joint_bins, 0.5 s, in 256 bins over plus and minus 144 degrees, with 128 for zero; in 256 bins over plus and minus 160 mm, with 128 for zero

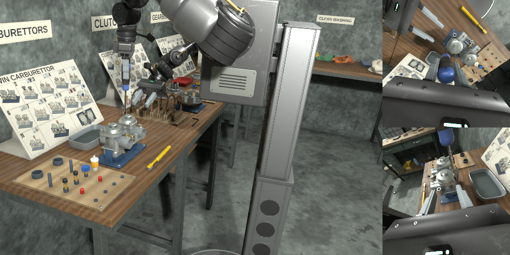R joints 62 59 -98 120 -12 8 -126, 417 -130 1008, 13 90 -42, 99 -15 0, 48. L joints 121 -10 -114 97 -56 24 36, 446 -62 1135, 3 -2 -100, -29 96 -3, 33. Torso joints 852. Base. Camera -19 987 1428, 18 -90 -40, -97 -23 6

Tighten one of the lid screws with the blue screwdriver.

128 128 128 128 128 128 128 110 131 127 122 129 136 130 75 0 129 128 128 128
